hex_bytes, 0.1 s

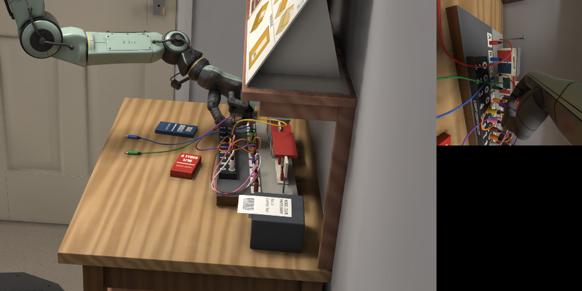R 85 764 1691, 24 64 -73, 95 -1 31, 0, tips 23 41 129, 25 64 132, 8 54 76, -14 52 67. Camera 866, 2 44 90, 100 -5 0

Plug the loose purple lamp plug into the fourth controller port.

8297F981F800800800FED800800800800800800800800800800800800
